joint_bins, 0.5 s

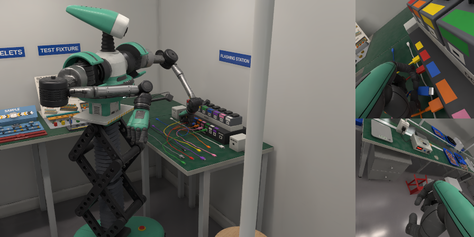R joints 96 78 -99 130 -123 108 -57, 377 -359 251, 0 0 -100, 26 -97 0, 8, tips 18 30 107, 18 64 108, 6 44 74, -10 40 66, -21 39 60. L joints 82 76 -123 104 -111 91 1, 249 480 30, -1 11 -99, 80 -60 -8, 0, tips 16 -40 106, 25 -51 107, 6 -44 67, -10 -41 60, -22 -41 54. Torso joints 344. Base. Camera 935 -1410 763, -35 88 -32, 93 37 0

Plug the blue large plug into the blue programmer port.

128 128 128 128 128 128 128 22 128 128 128 128 128 128 128 128 128 128 128 128 128 128 128 128 128 129 124 128 128 124 0 128 129 129 128 127 129 128 127 125 128 126 126 128 128 126 128 128 128 128
